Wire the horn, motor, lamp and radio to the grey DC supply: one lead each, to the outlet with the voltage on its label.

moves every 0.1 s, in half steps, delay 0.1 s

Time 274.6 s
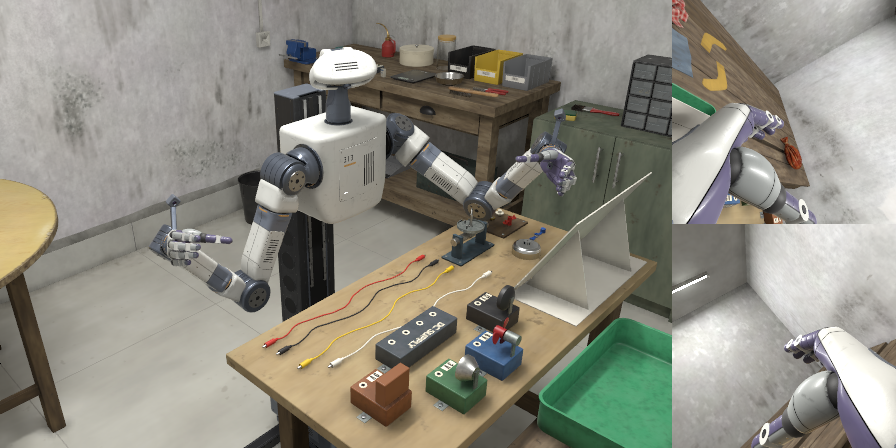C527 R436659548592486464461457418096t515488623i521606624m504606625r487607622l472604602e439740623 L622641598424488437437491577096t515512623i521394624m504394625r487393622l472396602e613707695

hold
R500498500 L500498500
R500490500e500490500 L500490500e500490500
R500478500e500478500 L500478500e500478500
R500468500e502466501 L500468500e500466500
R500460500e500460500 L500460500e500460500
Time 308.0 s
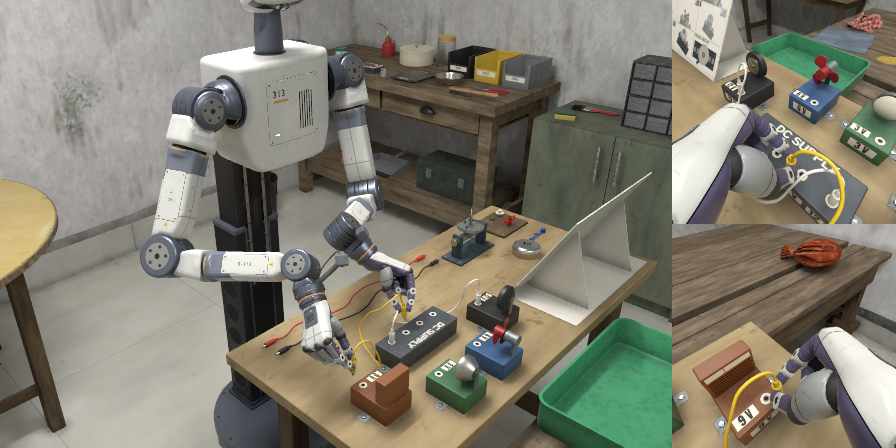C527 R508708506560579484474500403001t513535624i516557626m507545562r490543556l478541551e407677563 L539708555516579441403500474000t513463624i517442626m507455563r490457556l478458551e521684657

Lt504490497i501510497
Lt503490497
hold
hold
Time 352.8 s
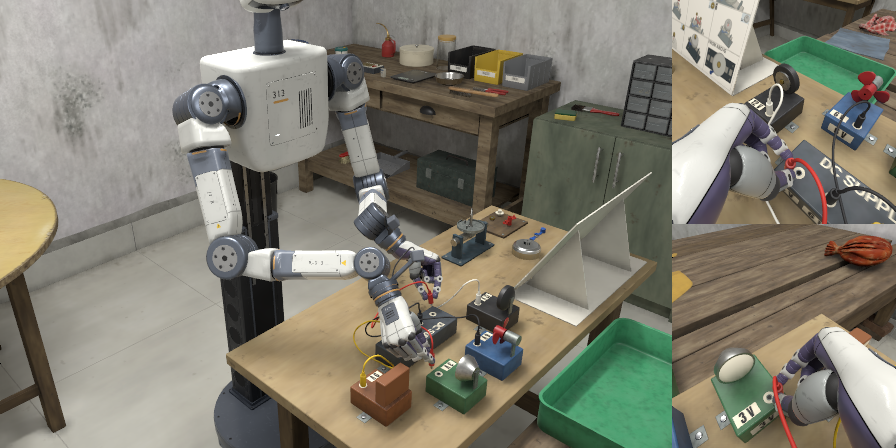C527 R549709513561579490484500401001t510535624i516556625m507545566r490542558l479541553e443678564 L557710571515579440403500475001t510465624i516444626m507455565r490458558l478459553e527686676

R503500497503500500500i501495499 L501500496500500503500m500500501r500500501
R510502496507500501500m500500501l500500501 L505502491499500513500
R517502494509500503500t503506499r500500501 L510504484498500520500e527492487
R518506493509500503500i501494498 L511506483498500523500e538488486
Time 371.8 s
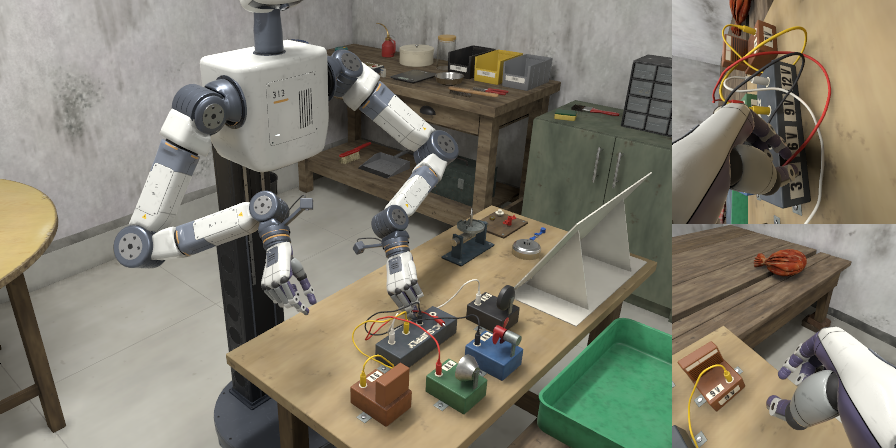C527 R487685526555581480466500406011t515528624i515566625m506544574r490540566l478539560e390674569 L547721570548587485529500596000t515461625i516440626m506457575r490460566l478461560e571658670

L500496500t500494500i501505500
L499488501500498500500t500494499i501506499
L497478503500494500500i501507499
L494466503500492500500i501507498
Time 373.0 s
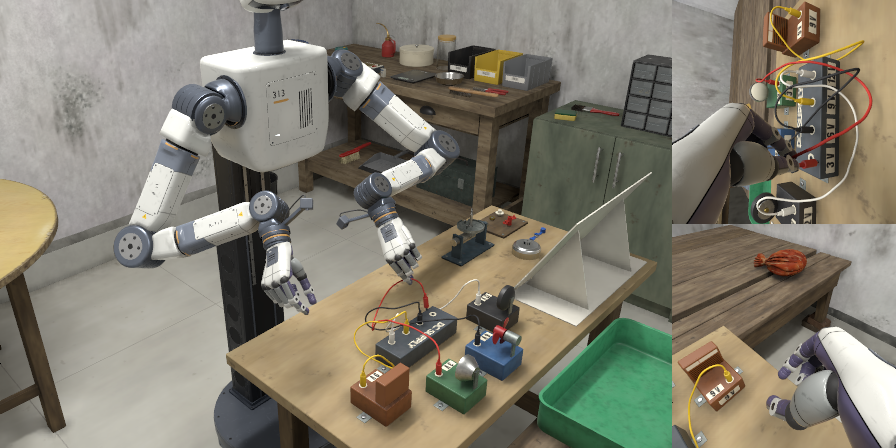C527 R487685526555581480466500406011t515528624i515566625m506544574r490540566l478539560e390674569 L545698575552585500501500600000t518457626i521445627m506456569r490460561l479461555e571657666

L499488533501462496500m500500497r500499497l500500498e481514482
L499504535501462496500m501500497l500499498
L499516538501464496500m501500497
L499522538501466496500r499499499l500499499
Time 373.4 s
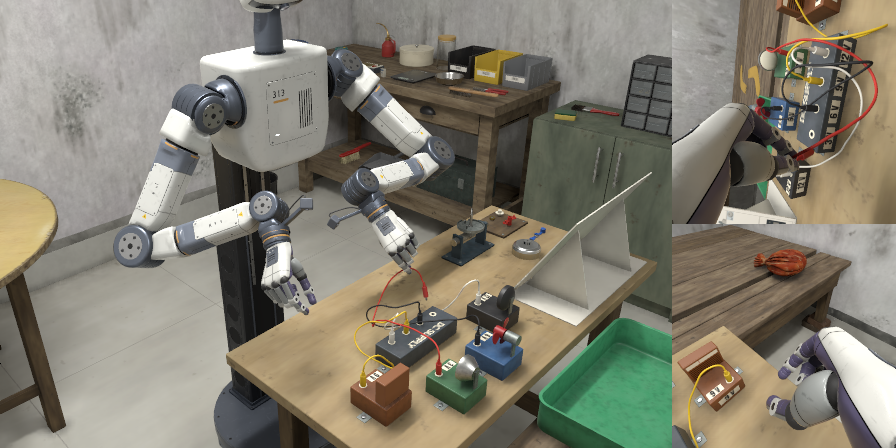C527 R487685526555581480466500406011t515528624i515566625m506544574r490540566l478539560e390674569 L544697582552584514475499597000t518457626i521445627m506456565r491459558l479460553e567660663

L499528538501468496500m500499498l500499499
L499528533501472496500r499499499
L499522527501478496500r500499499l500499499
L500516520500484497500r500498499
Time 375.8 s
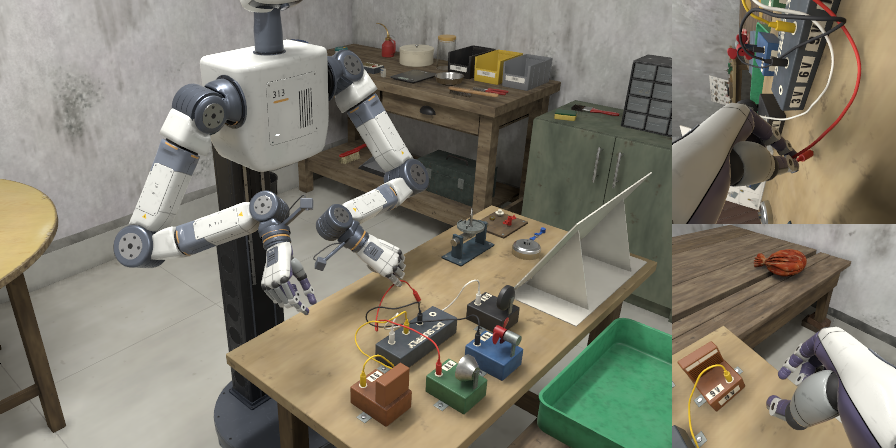C527 R487685526555581480466500406011t515528624i515566625m506544574r490540566l478539560e390674569 L538714592551576541437500578000t518457626i521445627m507455563r490457556l478458551e550673658

L468544475505498491500
L471546478
L474544481504502496500
L481536485
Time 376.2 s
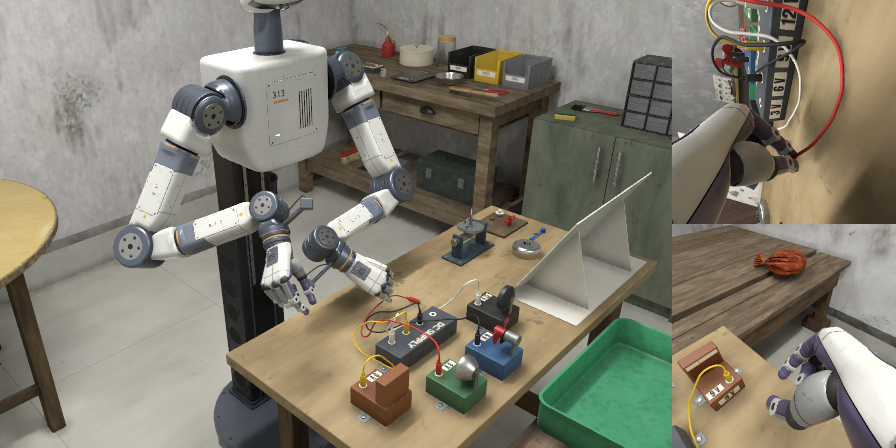C527 R487685526555581480466500406011t515528624i515566625m506544574r490540566l478539560e391674569 L532722587554571545436500577000t518457626i521445627m507455563r490457556l478458551e540677652

L487528488501500496500
L491518492
L494512494
L497506497
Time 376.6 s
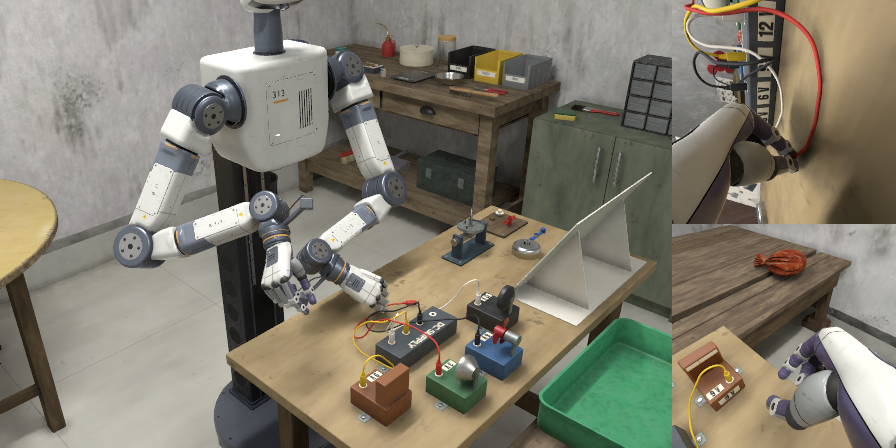C527 R487685526555581480466500406011t515528624i515566625m506544574r490540566l478539560e391674569 L529727585555569546436501577000t518457626i521445627m507455563r490457556l478458551e534678649

hold
hold
hold
Lt499481493i498519492r500500501
Lt498494497i497509495m500501504r500501502l501502502
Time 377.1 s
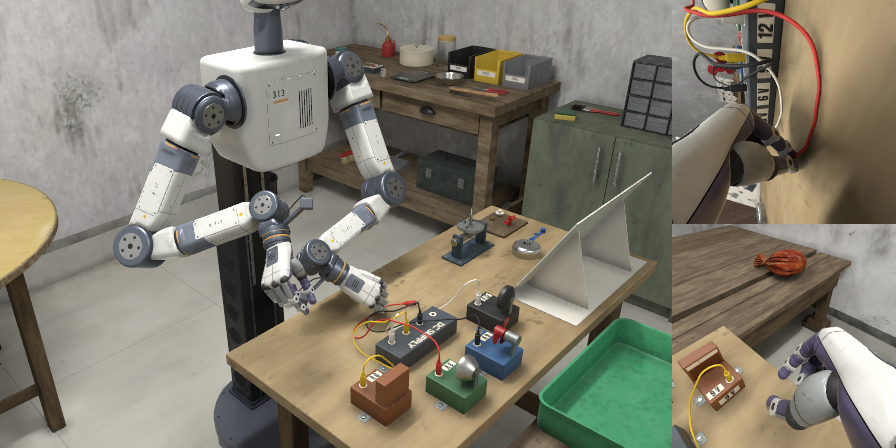C527 R487685527555581480466500406011t515528624i515566625m506544574r490540566l478539560e391674569 L529728585556569546436501577000t518457626i521445627m507455563r490457556l478458551e534678648

Lt497510499i495496498m500500506r500501505l500501504
Lt497515499i495490499m500502508r500502505l500502505
R500500500 L500500500501500501500t499517499i496488500m499501507
Lt500509499i498492500m499500505r500500502l500500502
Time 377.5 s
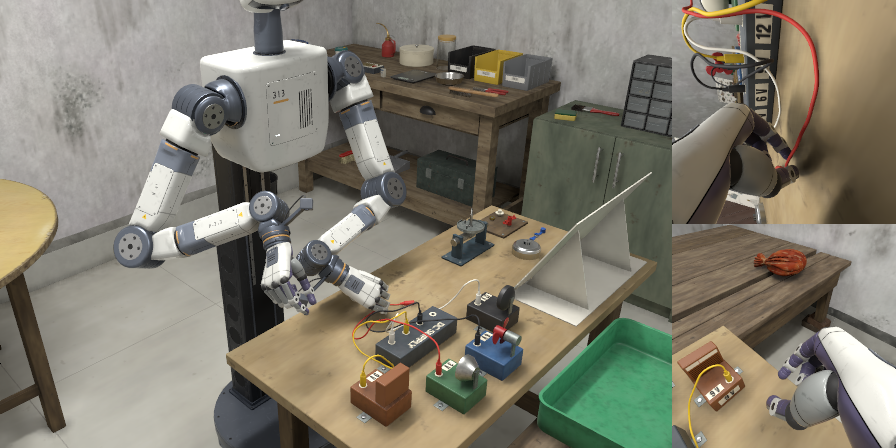C527 R487686526555581480466500406011t515528624i515566625m506544574r490540566l478539560e390674569 L529728585555570546436501577004t515467625i517439625m507457571r490459561l478461556e534678649

Lt500502500i499498500r500500502l501500502
Lr500500502
L500496500500502500500r500500502l501500502
L501490501500506497500r500500502l500500502
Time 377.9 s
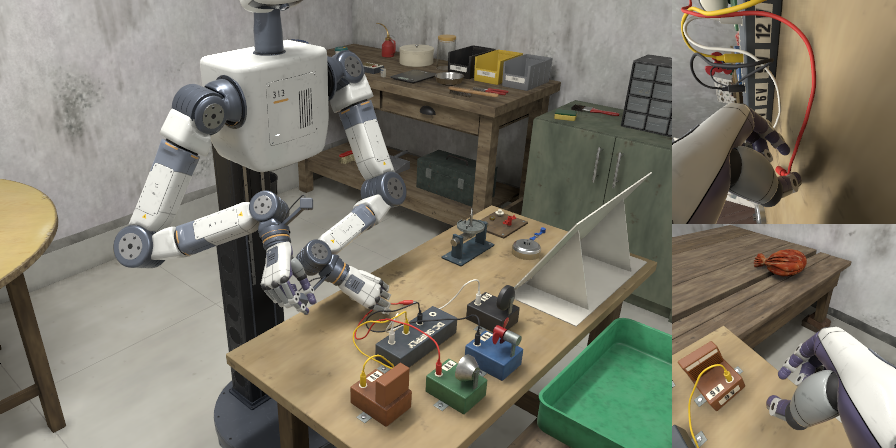C527 R487685527555581480466500406011t515528624i515566625m506544574r490540566l478539560e390674569 L529728585555570546436500577012t515472625i515434625m506456574r490459564l479461558e534678649

L507484504500510497500
L516478507501514496500r500501501
L527476509500518494500r500501501
L540478516501522493500
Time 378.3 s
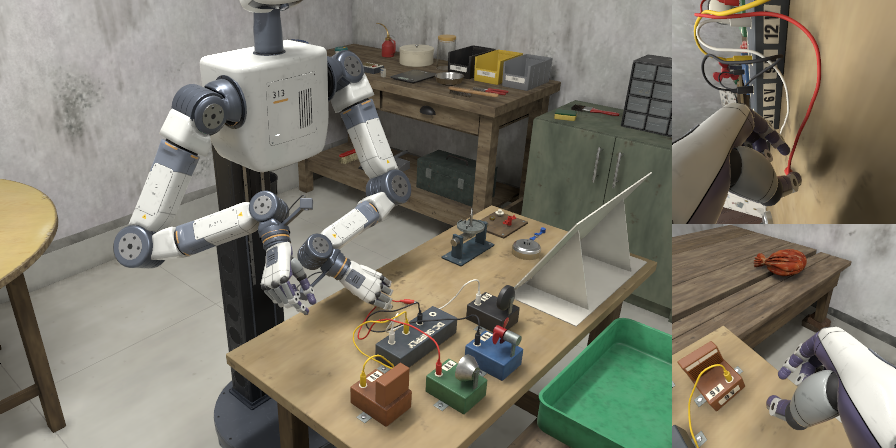C527 R486686527555581480466500406011t515528624i515566625m506544574r490540566l478539560e390674569 L531724586560568542442501582011t515472625i515434625m506456574r490459565l478461560e537677650

L547484520501524493500e563480533
L554492522500524492500
L547502520501522493500
L540508516501522493500
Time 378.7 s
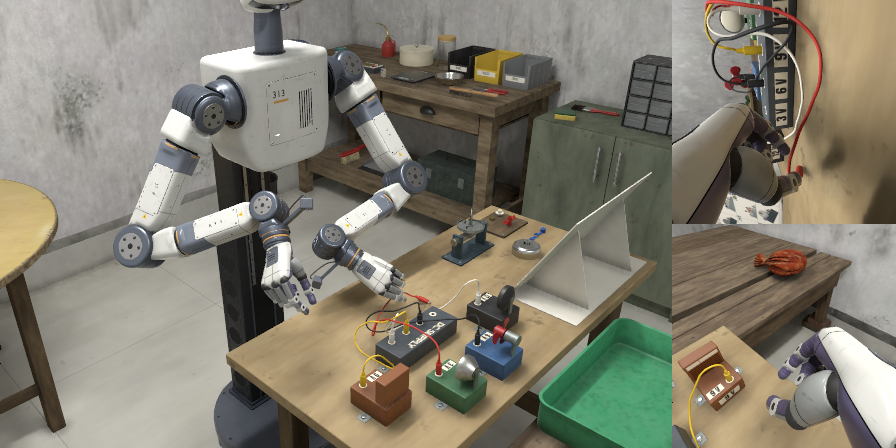C527 R487686527555581480466500406011t515528624i515566625m506544574r490540566l478539560e390674569 L541721589570564531457504590011t515472625i515434625m506456574r490460566l478461560e549673657

L526510511500518494500
L513510507498514496500
L504508504500508497500
hold
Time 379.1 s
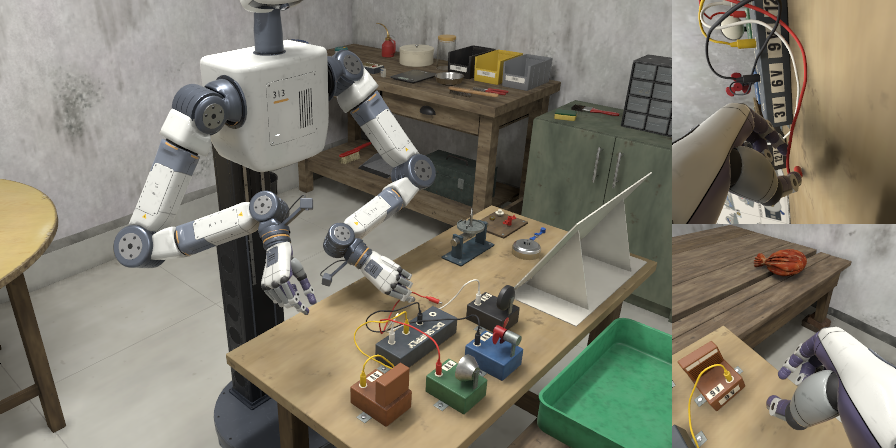C527 R487686527555581480466500406011t515528624i515566625m506544574r490540566l478539560e390674569 L546723591575562523468505594011t515472625i515434625m506456574r490460566l478461560e555671662

hold
hold
L500498494
L500498489
L500494480
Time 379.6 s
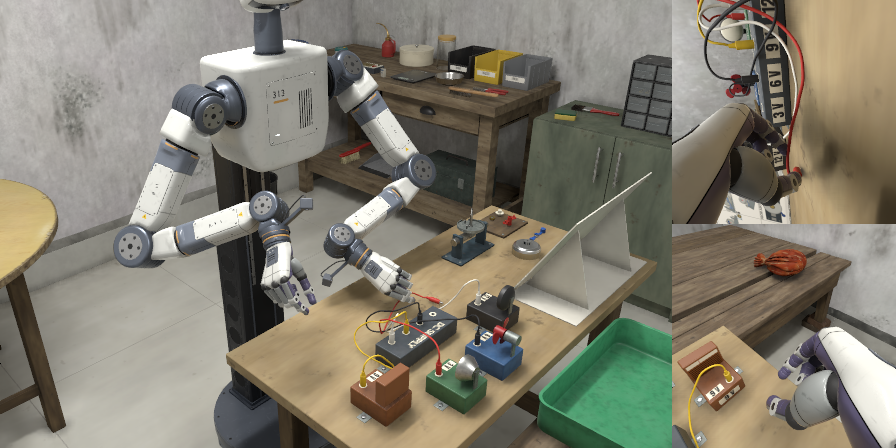C527 R487686527555581480466500406011t515528624i515566625m506544574r490540566l478539560e390674569 L546723591576561522468505595011t515472625i515434625m506456574r490460566l478461560e555671663

L498490479
L498484482
L500478489
L503474494
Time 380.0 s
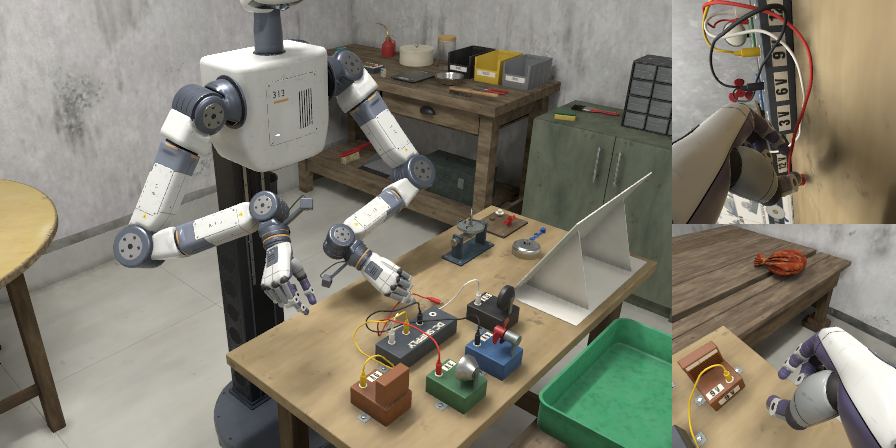C527 R487686526555581480466500406011t515528624i515566625m506544574r490540566l478539560e390674569 L546722587576561522468505595011t515472625i515434625m506456574r490460566l478461560e555671660

L503476500e513488495
L503486500
hold
L500500500
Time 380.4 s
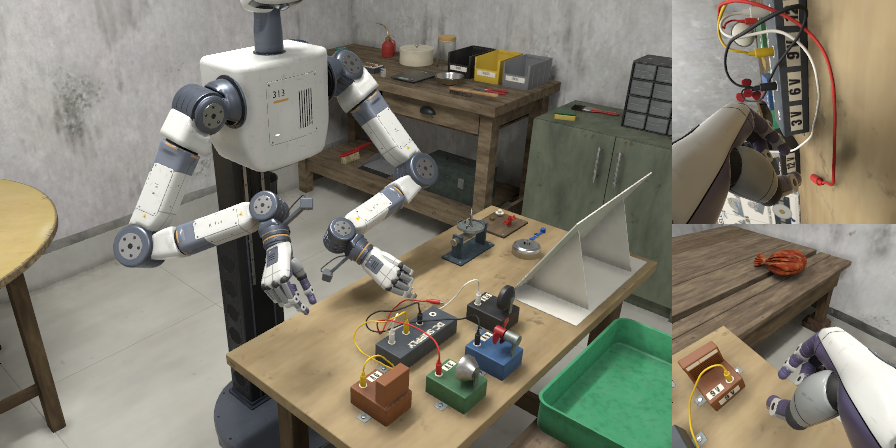C527 R487685527555581480466500406011t515528624i515566625m506544574r490540566l478539560e390674569 L546717586576562522468505595011t515472625i515434625m506456574r490460566l478461560e556669659

hold
hold
L504498504500506500500
L509496508500512500500
L517496514500520500500
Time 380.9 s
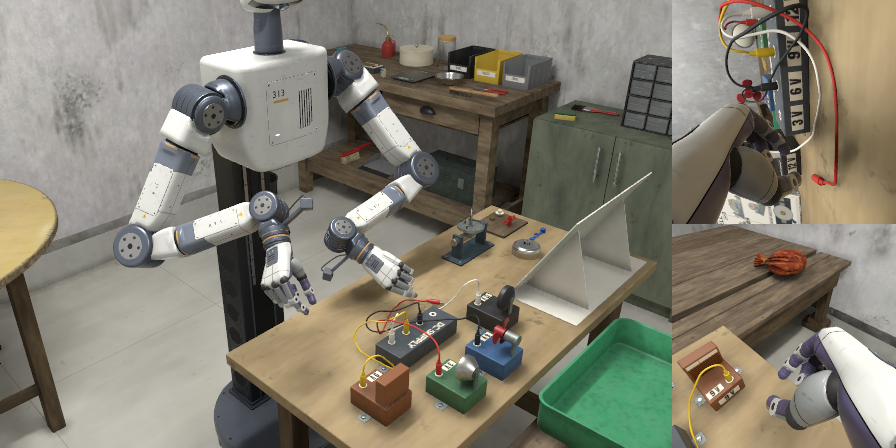C527 R486686526555581480466500406011t515528624i515566625m506544574r490540566l478539560e390674569 L547717587576561521470505595011t515472625i515434625m506456574r490460566l478461560e557669659

L526496519500526500500
L537500525500534500500
L546504527499540501500
L549512527499542501500
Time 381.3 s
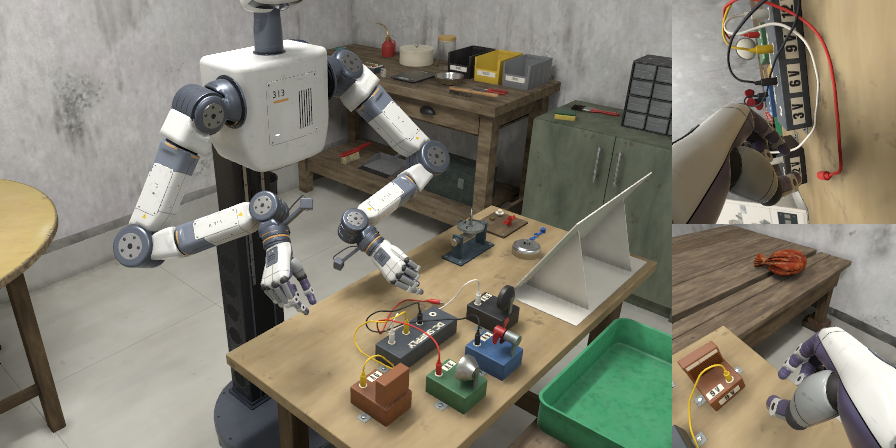C527 R487686527555581480466500406011t515528624i515566625m506544574r490540566l478539560e390674569 L553716590579561505490505599011t515472625i515434625m506456574r490460566l478461560e565664668

L546518525500542500500e551444565
L536524518500538500500e538452550
L523526511499532501500e525466538
L513524507500524500500
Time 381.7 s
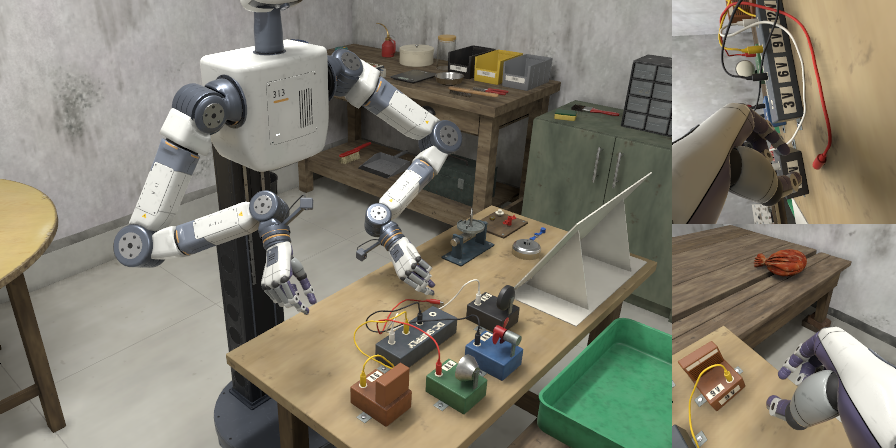C527 R487685527555581480466500406011t515528624i515566625m506544574r490540566l478539560e390674569 L561720594577561483517505598011t515472625i515434625m506456574r490460566l478461560e575653681

L507520504500516500500
L501510501500508500500
hold
hold
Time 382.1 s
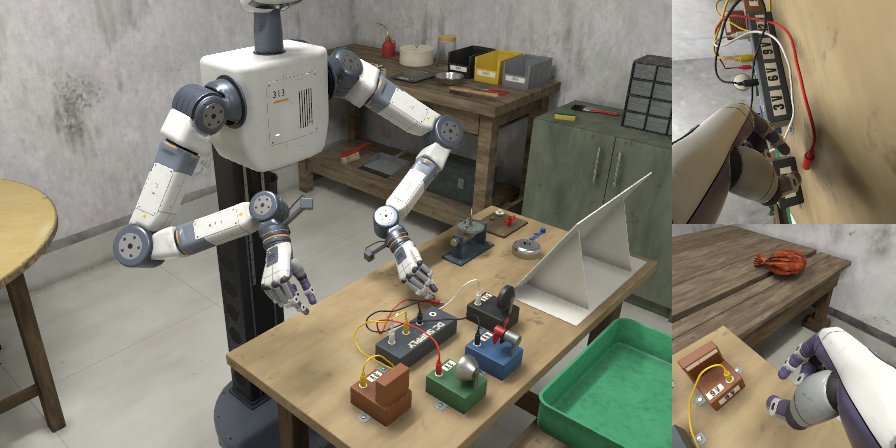C527 R487686527555581480466500406011t515528624i515566625m506544574r490540566l478539560e390674569 L562723594575561475527505596011t515472625i515434625m506456574r490460566l478461560e577651685

hold
L501510501
L501520501501502501500
L500526500
L500524500
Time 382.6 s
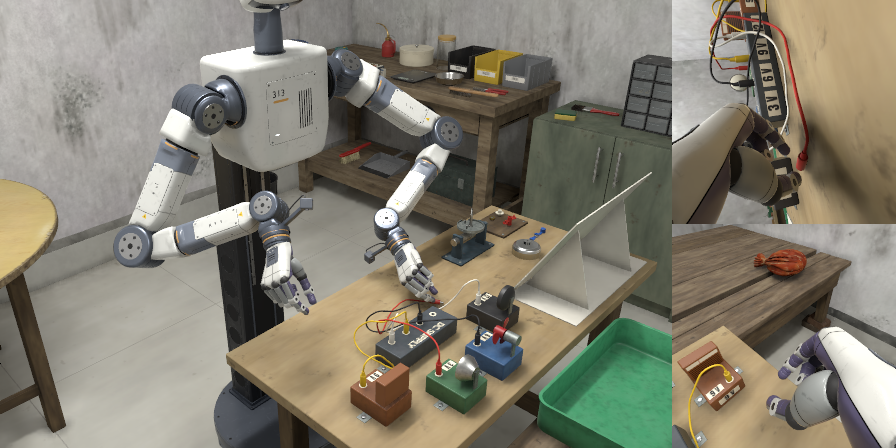C527 R487686527555581480466500406011t515528624i515566625m506544574r490540566l478539560e390674569 L562726594575562475528505596011t515472625i515434625m506456574r490460566l478461560e577651685

L500520500
L500514500
L500508500
hold
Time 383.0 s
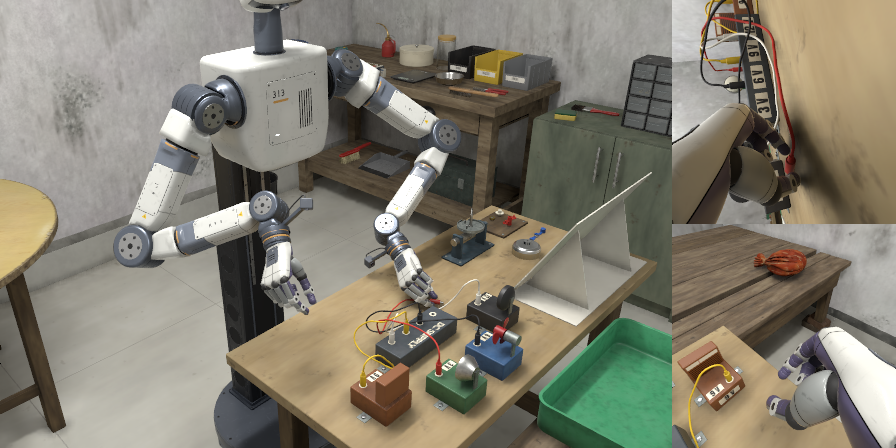C527 R486685527555581480466500406011t515528624i515566625m506544574r490540566l478539560e390674569 L562729594575562475528505596011t513472624i515434625m506456574r490460566l478461560e575653684

Lt503500500
hold
Lt504500500
Lt503495500i500505500
Lt502495500
Li500506500
Lt502494500i501506500
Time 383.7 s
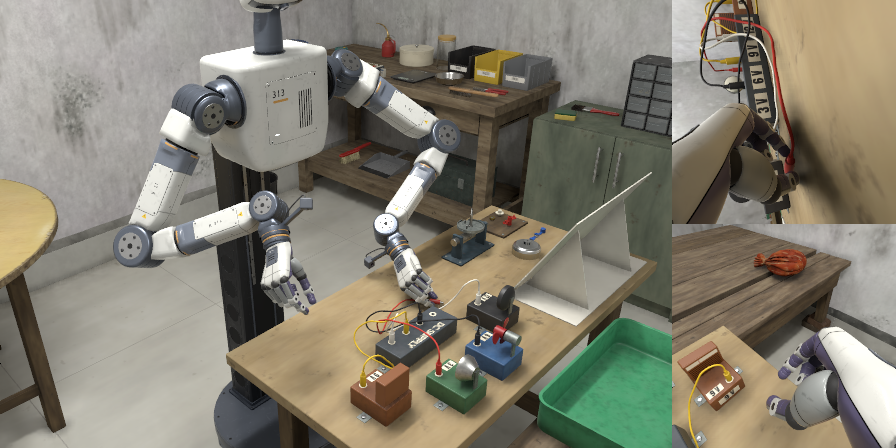C527 R486685527555581480466500406011t515528624i515566625m506544574r490540566l478539560e390674569 L562729594575562475528505596007t513469624i515437626m506456574r490460566l478461560e575653684

Li501507500
Lt502495500i501508499
Lt502495500i502509499
Lt502496499i501508498
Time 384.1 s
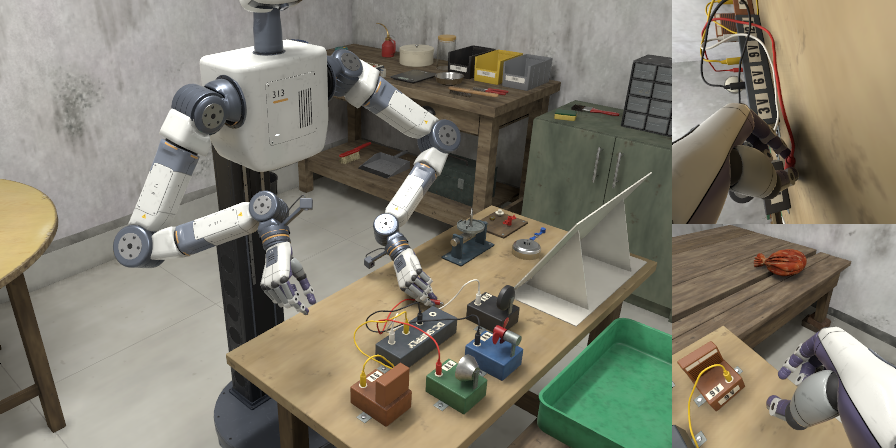C527 R486686527555581480466500406011t515528624i515566625m506544574r490540566l478539560e390674569 L562729594575562475528505596002t513465625i515441627m506456574r490460566l478461560e575653684

Lt502490496i502513495m500500498r500500498l501500498
Lt503484493i503519492m501500497r500500497
L503500503499496501500t503482493i504520492r500500497l501500497
L503492503494492506500m500500497r500500497
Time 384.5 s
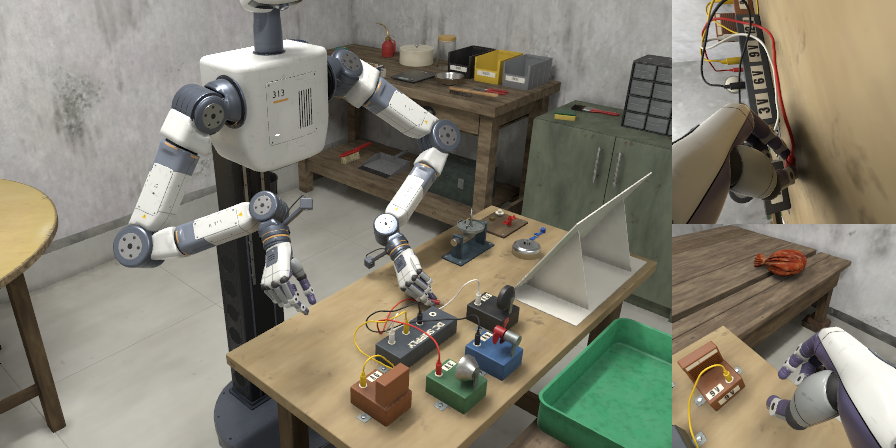C527 R486686527555581480466500406011t515528624i515566625m506544574r490540566l478539560e390674569 L562729594575562475528505596000t514464624i516442626m506456572r490460564l479461558e575653684

L501476501490486513500m500500497r500500497l501500497
L501462499486480517500m500500497r500500497e504492510
L500448494479474522500t503489497i498514495m500500497r500500497l500500498e503494511
L500440492474468527500t504493498i497510496m500500497r500499497l500500498e502498513
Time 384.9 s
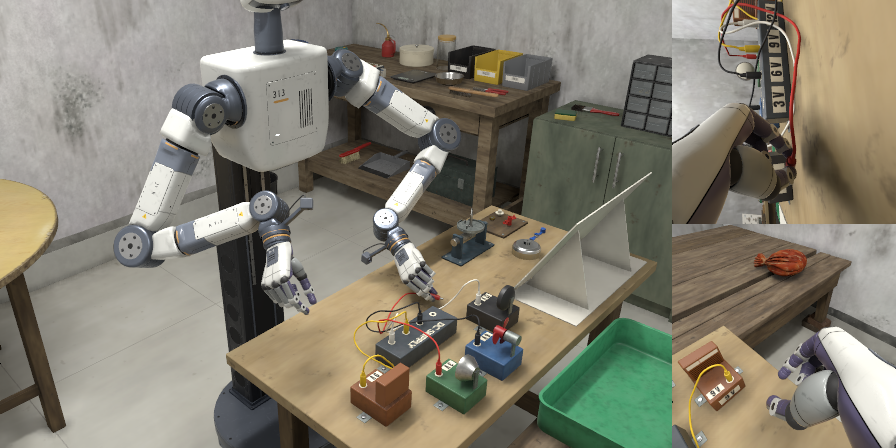C527 R487685527555581480466500406011t515528624i515566625m506544574r490540566l478539560e390674569 L562724594571567478516515598000t512463624i520443626m506456568r490460560l479461555e575653686

L498438490472464532500t506493498m500500497l500499498
L498438487472462532500t505491498i502509497m500500497
L498442484470462532500m500499498r499499499l500499499
L497448483470462532500t500489497i501508498l500499499
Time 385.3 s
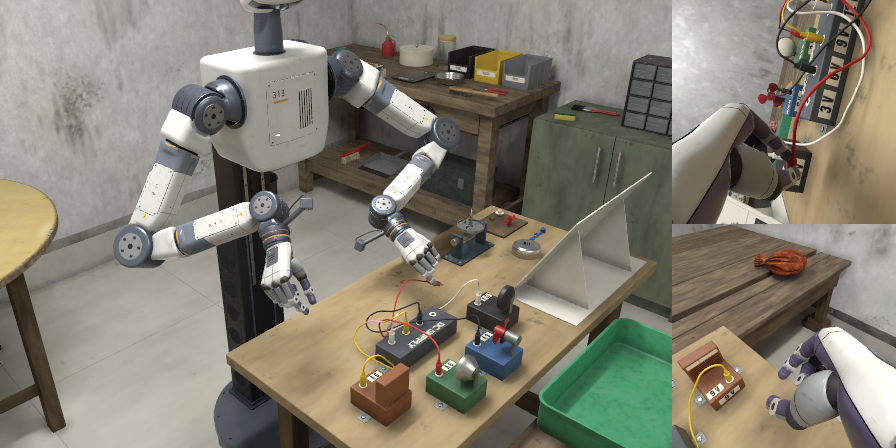C527 R487685527555581480466500406011t515528624i515566625m506544574r490540566l478539560e390674569 L561712592561577480487534593001t516466625i516444626m506456565r490459558l479460553e575653688

L498456482471462530500t500490497r500499499e488518489
L497460480471462530500i501509497r500498499e486520483
L497464477470462532500e483522481
L495468476471462533500
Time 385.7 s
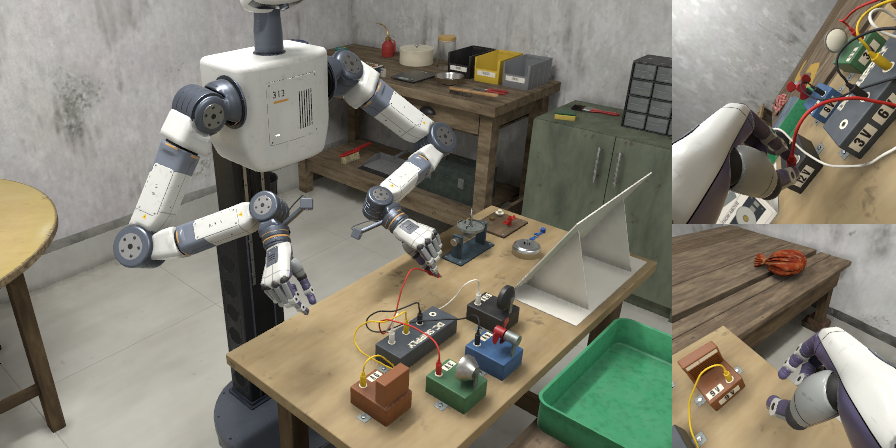C527 R487685527555581480466500406011t515528624i515566625m506544574r490540566l478539560e390674569 L560703588548585477455546576001t515465624i516443626m506455564r490457557l478459552e572657687

L494474477471462533500
L495480479470462532500
L495488479471462530500
L497492477471462530500
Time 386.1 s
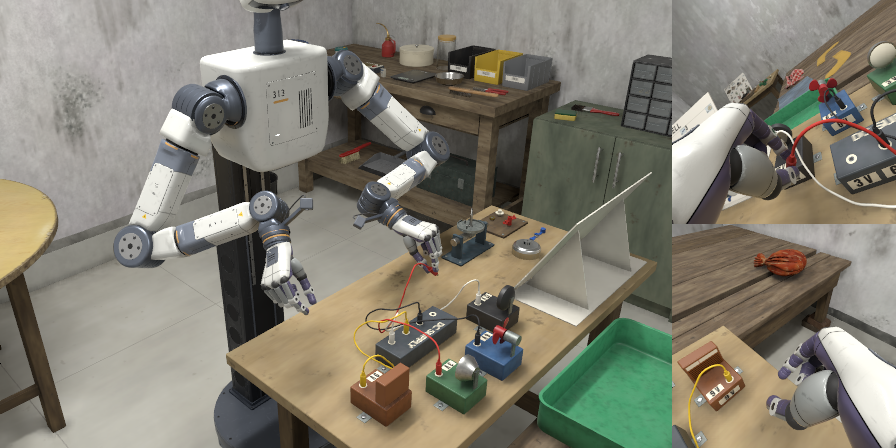C527 R487686527555581480466500406011t515528624i515566625m506544574r490540566l478539560e390674569 L559698583535589470427546551001t515465624i516443626m506455564r490457556l478459552e567663683

L497496477470462532500e467530474
L497502477471462533500
L497508477471462533500
L497514480470462532500
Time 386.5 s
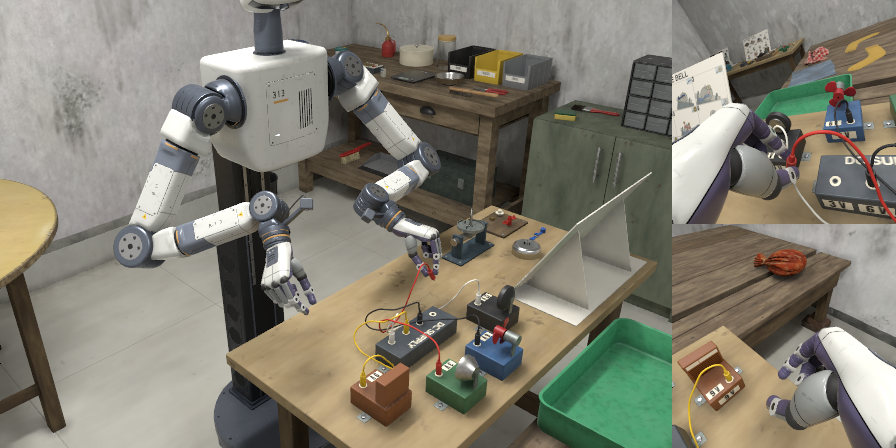C527 R487686527555581480466500406011t515528624i515566625m506544574r490540566l478539560e390674569 L558698578524588459408535520001t515465624i516443626m506455564r490457557l478459552e561669678

L497520483470462532500t500491497
L498526484471462530500e457526487
L500530486474464530500e460522489
L500528489475468526500e465520494
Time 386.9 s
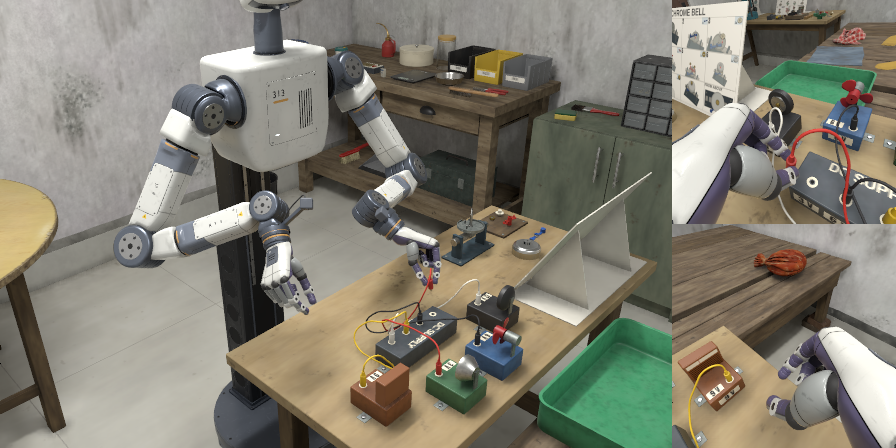C527 R487685527555581480466500406011t515528624i515566625m506544574r490540566l478539560e390674569 L557702574518583447402514489001t515465624i516443626m506455564r490457557l478459552e552676675

L500528492481478520500
L501530493490488510500
L500526494
hold
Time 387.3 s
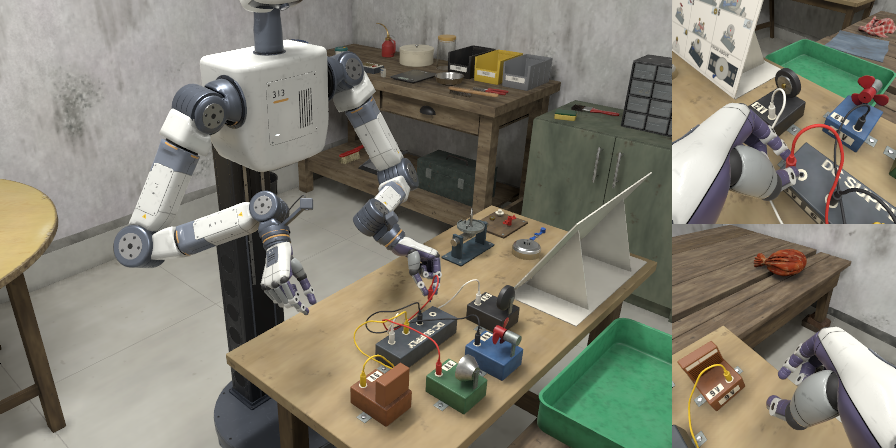C527 R487686527555581480466500406011t515528624i515566625m506544574r490540566l478539560e390674569 L557708572516579440403501475001t515465624i516443626m506455564r490457557l478459552e546679674

L500504500500500500500
hold
hold
L503502491
L505506483501500499500
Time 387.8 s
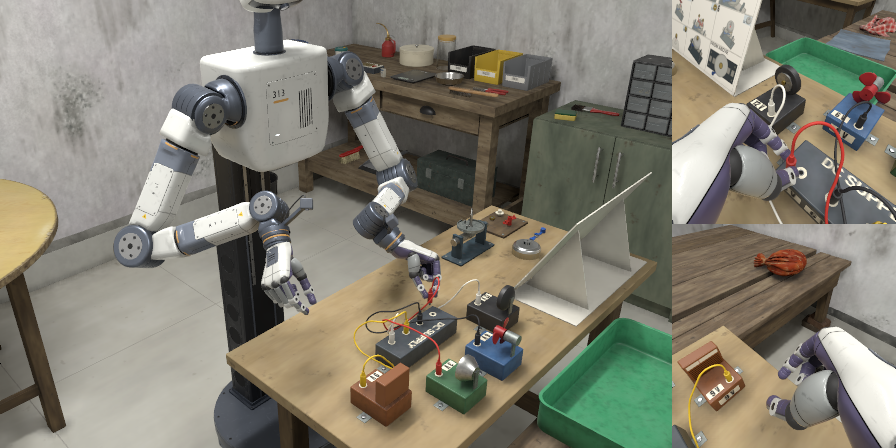C527 R487685527555581480466500406011t515528624i515566625m506544574r490540566l478539560e390674569 L557709572516579440403501475001t515465624i516443626m506455564r490457557l478459552e545679674

L507508479t499491497
L505510480501500499500
L504510487
L501510493
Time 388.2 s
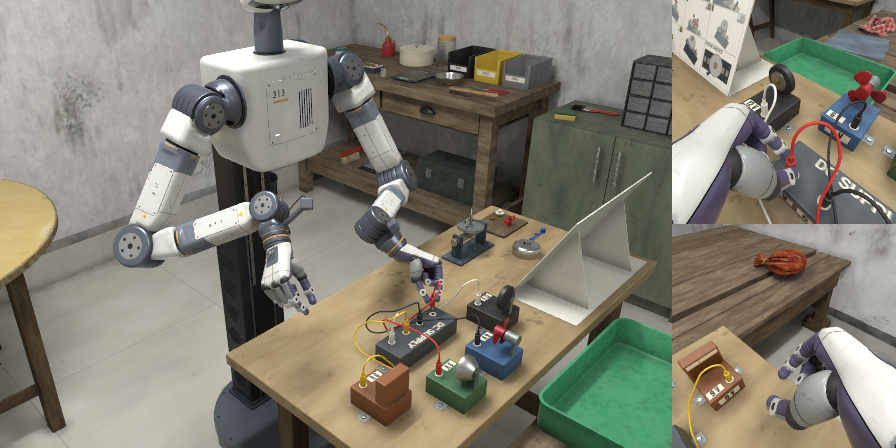C527 R487686526555581480466500406011t515528624i515566625m506544574r490540566l478539560e390674569 L558711568517579441403501475001t513465624i516443626m506455564r490457557l478459552e544679671

L500508497
L500508500
L500508500
L500508500
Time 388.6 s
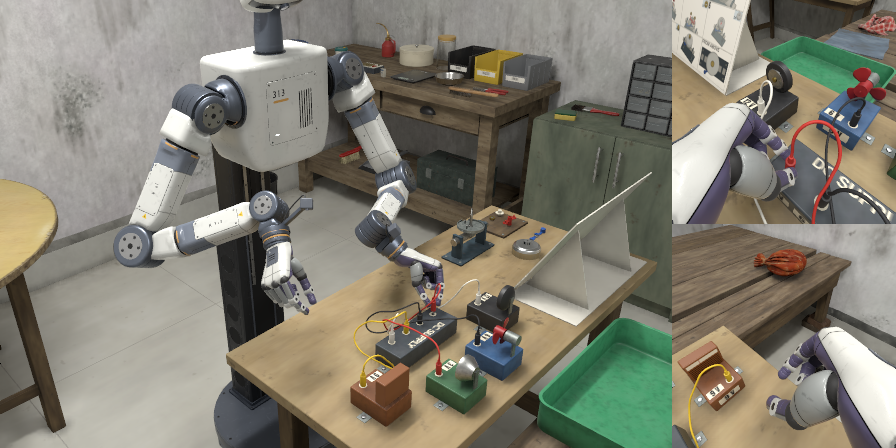C527 R487686527555581480466500406011t515528624i515566625m506544574r490540566l478539560e390674569 L558712568517579441403502475001t513465624i516443626m506455564r490457557l478459552e544679670

L500506500
Lt502490497i502510497
Lt502488497i502512496m500500499
Lt502486496i502513495
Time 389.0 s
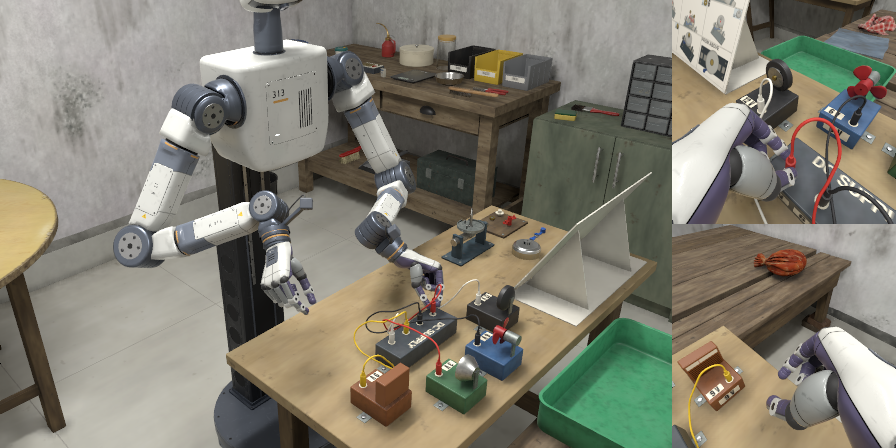C527 R486685527555581480466500406011t515528624i515566625m506544574r490540566l478539560e390674569 L558713568517579441403502475001t513465624i516443626m506455564r490457557l478459552e543680670

Lt502485495i502515494l500499499
L500504500501500499500t503478492i504521491
L501506499t503476490i504523490
L501508499501500499500
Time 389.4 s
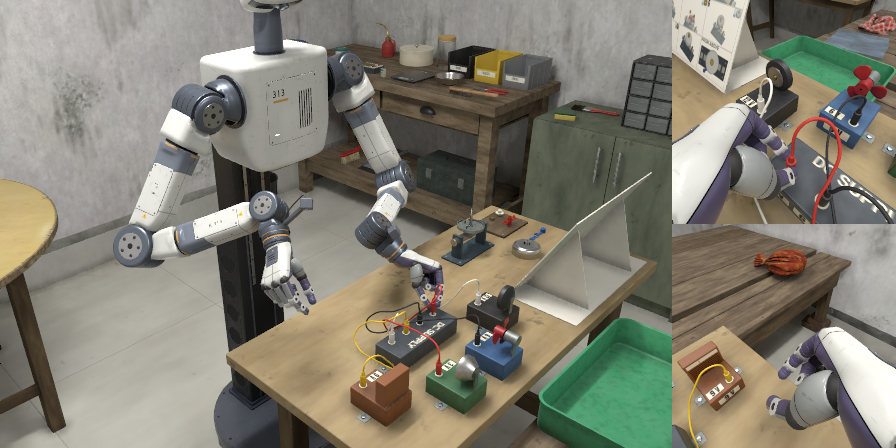C527 R486686527555581480466500406011t515528624i515566625m506544574r490540566l478539560e390674569 L558713568517579441403502475000t513464624i516444626m507455563r490457556l478458551e543680670

L503510500501500499500r500500499
L503512500503500497500t503478491
L503512500501500496500
L503514500501500496500
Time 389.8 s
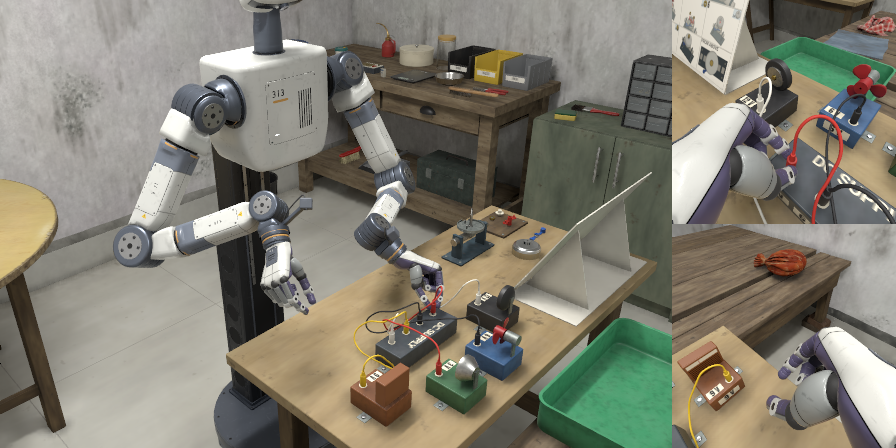C527 R486685527555581480466500406011t515528624i515566625m506544574r490540566l478539560e390674569 L558714567518579441403503475000t514463624i518443626m507455563r490457556l478458551e543680670

L504516501501500496500
L503516503504500496500e503498497
L503518503504500496500e503498494
L504520501504498496500
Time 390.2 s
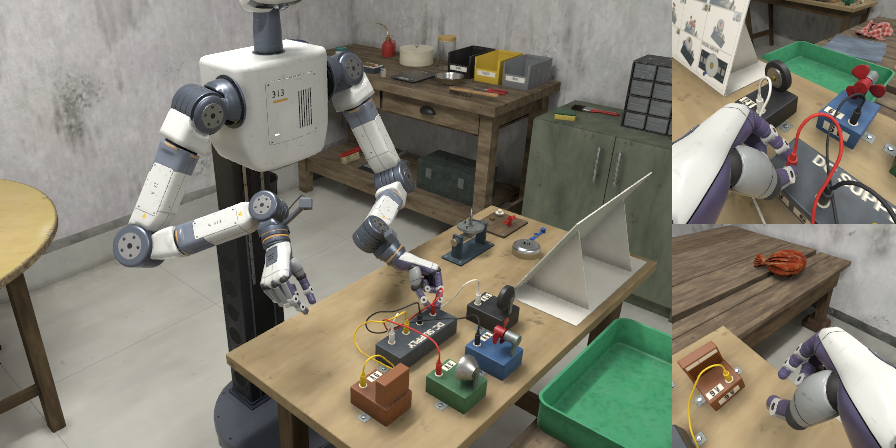C527 R486685527555581480466500406011t515528624i515566625m506544574r490540566l478539560e390674569 L558715567520578441403506475000t515463624i518443626m507455563r490457556l478458551e543680670

L504520501
L503520500503500497500
hold
hold
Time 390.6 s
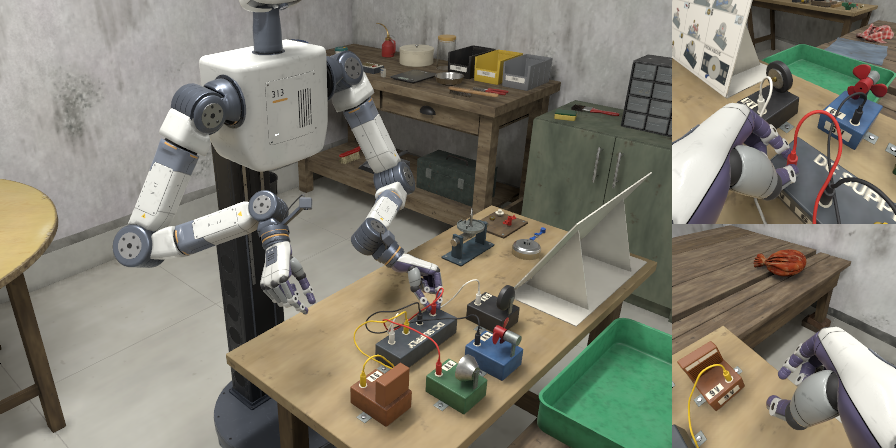C527 R486685527555581480466500406011t515528624i515566625m506544574r490540566l478539560e390674569 L558716568522578442404509475000t516463624i518443626m507455563r490457556l478458551e543680669

hold
L506508500501500504500
L506502500500500508500
L506500500497500509500
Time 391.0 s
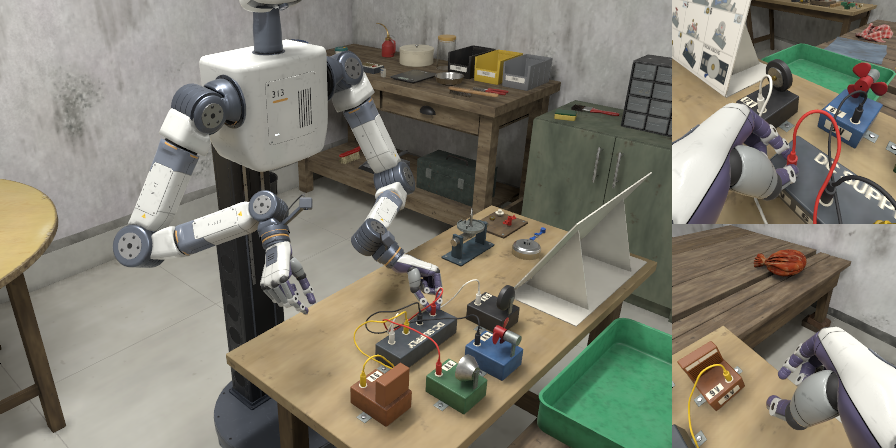C527 R486685527555581480466500406011t515528624i515566625m506544574r490540566l478539560e390674569 L558716568521578442403508475000t515463624i518443626m507455563r490457556l478458551e543680669

L506496500499500507500
Lt503478492i502524489
hold
hold
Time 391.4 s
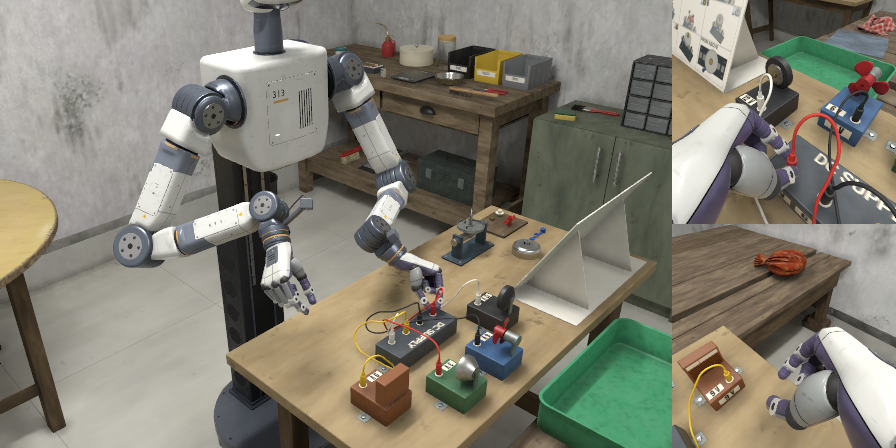C527 R486685527555581480466500406011t515528624i515566625m506544574r490540566l478539560e390674569 L558715568518579441403503475000t514464624i518443626m507455563r490457556l478458551e544680670

Lt502488496i501512495
Lt500500499i500499500
Lt500502500i500498500
Lt500504500i500496500
Lt501507500i499491500m500501503r500501502l500501501
Lt501507500i498493500m500501506r500503503l501503503
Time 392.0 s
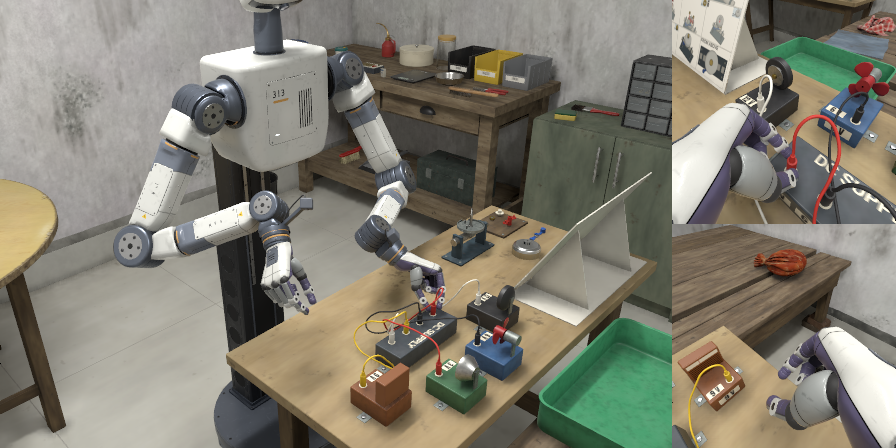C527 R487685527555581480466500406011t515528624i515566625m506544574r490540566l478539560e390674569 L559715568518579441403504475005t514468624i518440626m507455563r490457556l478458551e544679670

Lt501504500i498496499m500500506r500502506l500501504
Lt501500500i498500499m500500506r500501504l500501503
R507502498 L499494501499498501500t500499500m500500502l501501506
R520508497500502500500 L497482506m500500502r500500502
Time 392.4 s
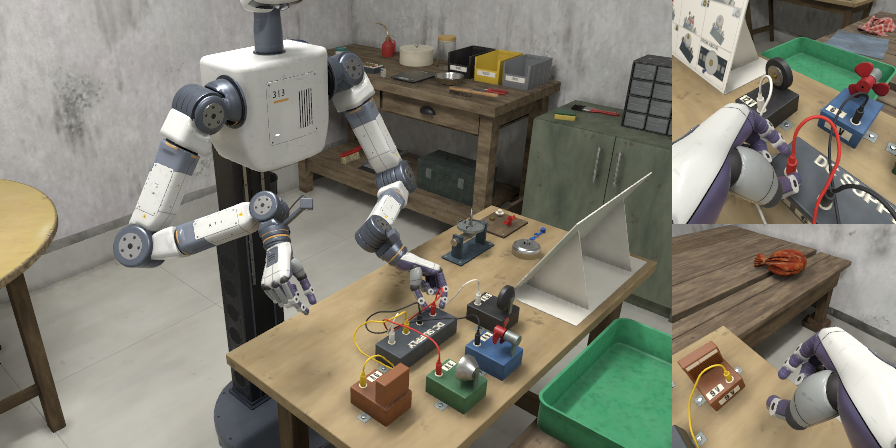C527 R487686527555581480466500406011t515528624i515566625m506544574r490540566l478539560e390674569 L559715568518579441403504475012t515472624i515434625m507456571r490459561l478460555e544679670

R541514492500504500500 L498464517m500500502r500500502
R563518489500504500500 L498446528501498501500r500500502e517494517
R586518486499506499500 L504432545m500500502r500500502
R604520484499508499500e613526492 L511424561503496503500r500500502
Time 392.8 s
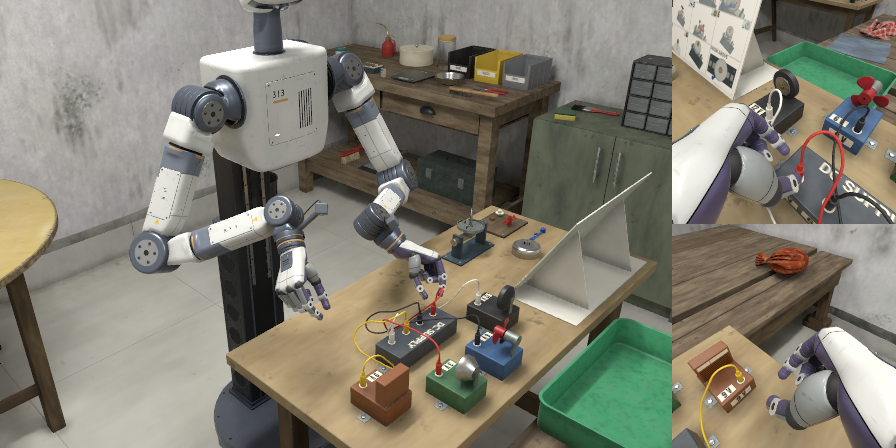C527 R496688525554581479464500407011t515528624i515566625m506544574r490540566l478539560e399678569 L558707572518579441404503474012t515472624i515434625m507456573r490460564l479461559e545679672

R616520484499508499500e623518493 L521432579503494503500r500500502
R620518482499508499500e624510495 L530446590503494503500
R621520481500508497500e623502499 L537460600503494503500
R618524481500508497500e614492496 L543472602503494503500
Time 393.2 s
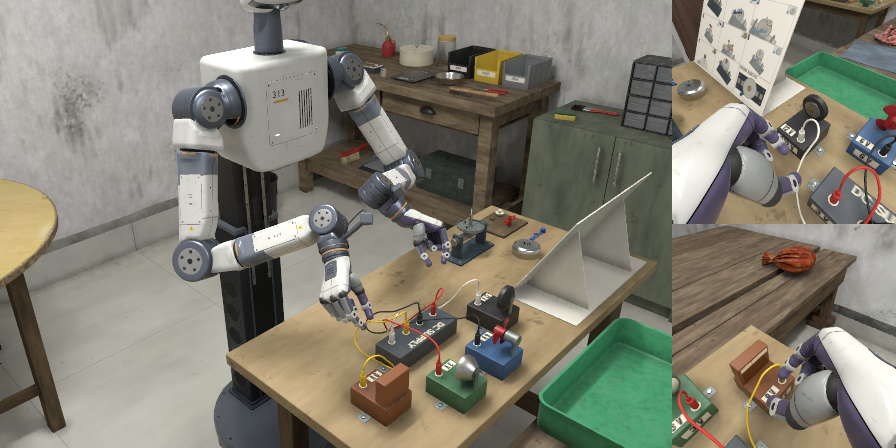C527 R519692521554581475458500409011t515528624i515566625m506544574r490540566l478539560e423682568 L563694588519580443405501470012t515472624i515434625m507456574r490460566l479461559e551676683

R614534482499508499500e603478482 L542476595503496503500
R609548479497510497500e599474484 L536476584503496503500
R591558477499508496500e586476497 L525478563501496501500
R570566479500508497500e569482508 L516482544
